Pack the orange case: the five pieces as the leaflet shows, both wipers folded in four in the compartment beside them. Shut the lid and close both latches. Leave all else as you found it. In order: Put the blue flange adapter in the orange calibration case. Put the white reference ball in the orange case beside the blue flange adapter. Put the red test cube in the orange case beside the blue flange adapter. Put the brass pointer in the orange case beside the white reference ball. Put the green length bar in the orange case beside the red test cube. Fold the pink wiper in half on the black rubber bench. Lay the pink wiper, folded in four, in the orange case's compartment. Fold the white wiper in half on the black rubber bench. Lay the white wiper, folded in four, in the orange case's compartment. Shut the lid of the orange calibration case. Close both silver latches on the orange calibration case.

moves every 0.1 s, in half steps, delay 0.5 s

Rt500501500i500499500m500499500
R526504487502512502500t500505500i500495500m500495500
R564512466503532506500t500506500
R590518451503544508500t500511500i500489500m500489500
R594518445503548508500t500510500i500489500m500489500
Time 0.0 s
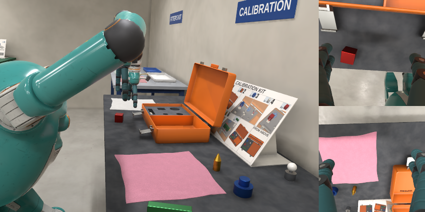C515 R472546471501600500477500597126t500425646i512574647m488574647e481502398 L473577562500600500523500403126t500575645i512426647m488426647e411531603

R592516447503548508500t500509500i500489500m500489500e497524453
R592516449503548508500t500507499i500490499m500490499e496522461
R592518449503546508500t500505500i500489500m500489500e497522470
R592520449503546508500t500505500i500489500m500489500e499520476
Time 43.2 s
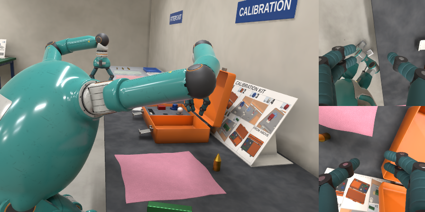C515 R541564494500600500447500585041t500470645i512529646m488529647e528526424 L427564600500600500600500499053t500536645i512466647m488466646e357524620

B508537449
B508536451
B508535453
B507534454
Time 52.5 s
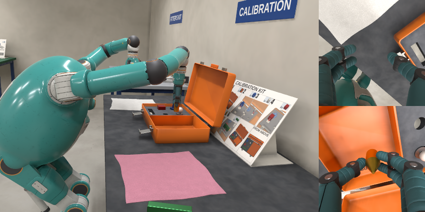C515 R525572556500600500506500600016t500482645i512515646m488516647e498527491 L464564626500600500585500448053t500536645i512466647m488466646e414524679

R489518529
hold
hold
hold
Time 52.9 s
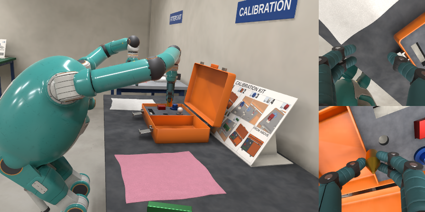C515 R519572575500600500506500600016t500482645i512515646m488516647e497528506 L464564626500600500585500448053t500536645i512466647m488466646e414524679

hold
hold
R499522494502500500500
R497542490504500500500
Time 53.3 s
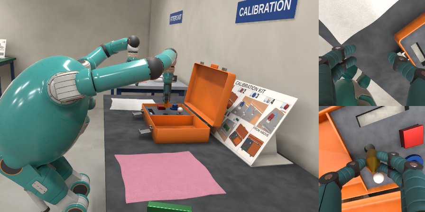C515 R516576583500600500506500600016t500482645i512515646m488516647e495528512 L464564626500600500585500448053t500536645i512466647m488466646e414524679

R499544492
R500534496
R498530498
R498524498
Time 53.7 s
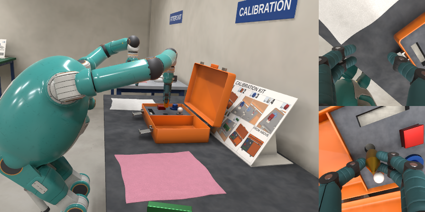C515 R516578582500600501506499600016t500482645i512515646m488516647e496529511 L464564626500600500585500448053t500536645i512466647m488466646e414524679

R500524500
R500522500
R500512500
R500502500
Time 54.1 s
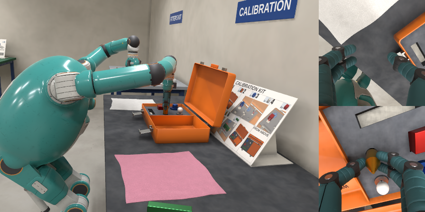C515 R516587581500600502506498600016t500482645i512515646m488516647e498534508 L464564626500600500585500448053t500536645i512466647m488466646e414524679

hold
hold
R500502500t500508497i500494498m500493498
Rt500499500i500499500m500499500
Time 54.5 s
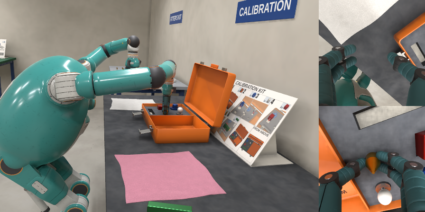C515 R516591581500600502506498600016t500482645i512515646m488516647e498537508 L464564626500600500585500448053t500536645i512466647m488466646e414524679

Rt500498500i500502500m500502500
Rt500498500i500503500m500503500
Rt500497500i500504500m500504500
Rt500492500i500510500m500509500
hold
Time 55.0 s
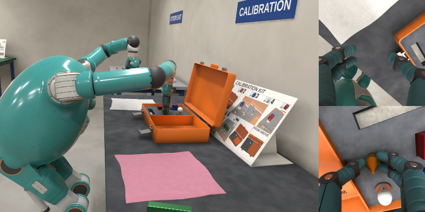C515 R516591581500600502506498600017t500482645i512515646m488516647e498537508 L464564626500600500585500448053t500536645i512466647m488466646e414524679

Rt500495500m500505500
Ri500503500
hold
R500496500
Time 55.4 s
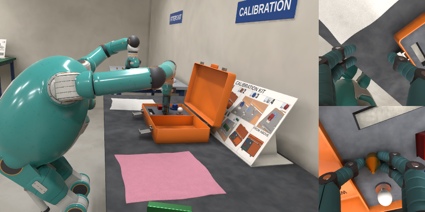C515 R516591581500600502506498600024t500479645i512519647m488520647e498537508 L464564626500600500585500448053t500536645i512466647m488466646e414524679

R500490500
R500488500
hold
hold
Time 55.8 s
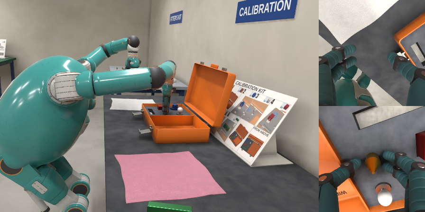C515 R516591581500600502506498600037t500472645i512527647m488526647e498537508 L464564626500600500585500448053t500536645i512466647m488466646e414524679

hold
R500466500t500499500i500501500m500502500
R501432494t500498500i500502500m500503500e492460497
R501426472
